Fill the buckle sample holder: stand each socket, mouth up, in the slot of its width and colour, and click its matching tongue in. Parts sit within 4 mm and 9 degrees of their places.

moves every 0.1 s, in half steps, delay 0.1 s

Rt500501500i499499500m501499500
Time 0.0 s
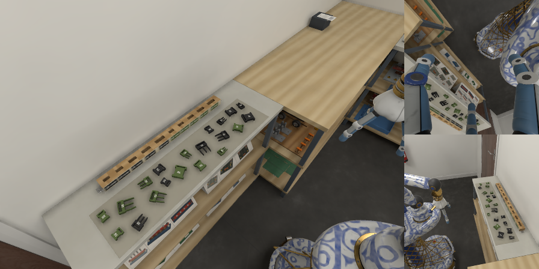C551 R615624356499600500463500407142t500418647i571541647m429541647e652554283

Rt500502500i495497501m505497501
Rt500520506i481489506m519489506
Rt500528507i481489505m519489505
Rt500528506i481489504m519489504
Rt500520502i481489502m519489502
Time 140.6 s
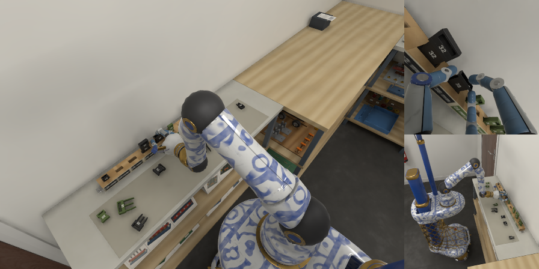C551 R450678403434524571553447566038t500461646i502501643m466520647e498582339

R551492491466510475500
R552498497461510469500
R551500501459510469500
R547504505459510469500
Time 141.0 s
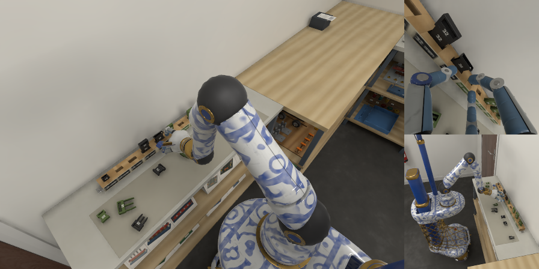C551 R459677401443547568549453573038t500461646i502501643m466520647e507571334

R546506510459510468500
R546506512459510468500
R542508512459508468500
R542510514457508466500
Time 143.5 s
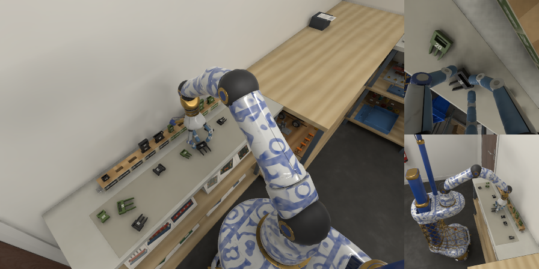C551 R489694406511598482547510588038t500461646i502501643m466520647e518587360

R500508500
R500504500
hold
hold
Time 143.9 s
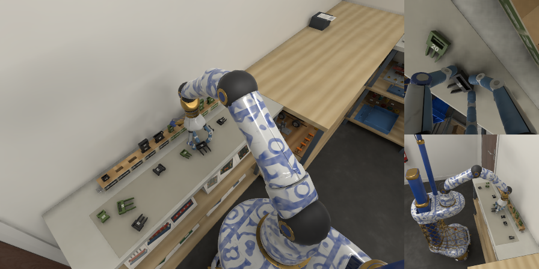C551 R489696406511598482547510588038t500461646i502501643m466520647e517587360

hold
Rt500504500m503498500
Rt500506500m504497500
Rt500506500m504497500
Rt500504500m504497500
Rt500505500m505497500
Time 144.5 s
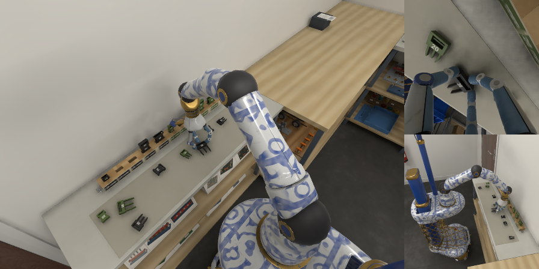C551 R489696406511598482547510588033t500465647i502501643m468518647e517587360

Rt500506500m505497499
Rt500507499m506496498
Rt500508498
Rt500508497m505494498
Rm504492498
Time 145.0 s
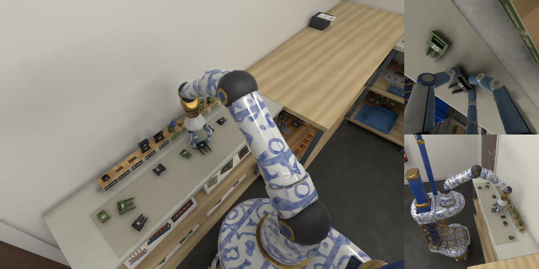C551 R489696406511598482547510588030t500468647i502501643m470520647e517587360

hold
hold
R493478497509498505500
R487456496518498512500
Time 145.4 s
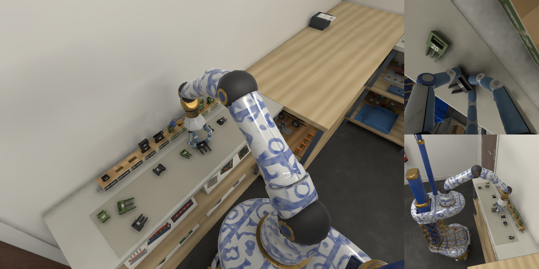C551 R489696406511598482547510588030t500469646i502501643m469520647e517587360

R477444491531494522500
R466444491543492530500
R458446488550490535500
R454450486552490537500
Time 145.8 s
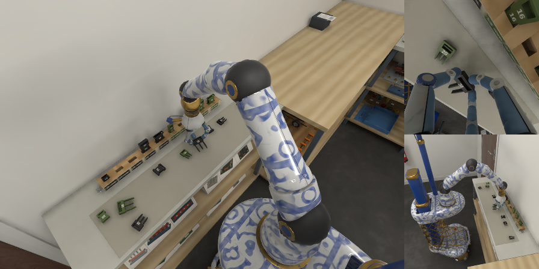C551 R482684405494599508542495590031t500469646i502501643m469519647e523569346

R452454487550490539500
R452458489548492540500
R450460489548492540500
R448464489546490540500
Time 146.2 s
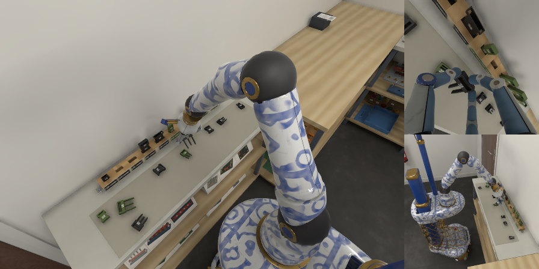C551 R472675404467585541541473587031t500469646i502501643m469519647e526560334

R448466491544490540500e481500482
R449468495542492538500
R445470496540492539500
R447476499540492539500
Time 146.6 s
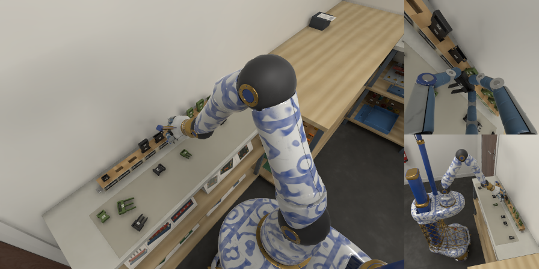C551 R460666403445556561545459579031t500469646i502501643m469519647e521562332

R452482501537492535500
R458490504531494530500
R465500509521496521500
R471508512514498514500
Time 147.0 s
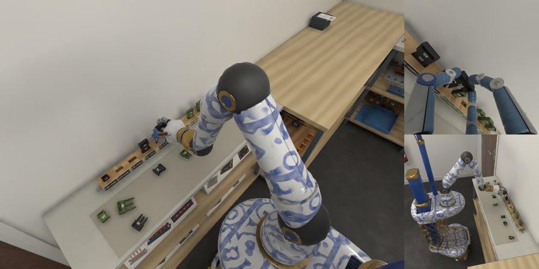C551 R451662403432527568552452570031t500469646i502501643m469519647e513570338

hold
R494504503
hold
hold
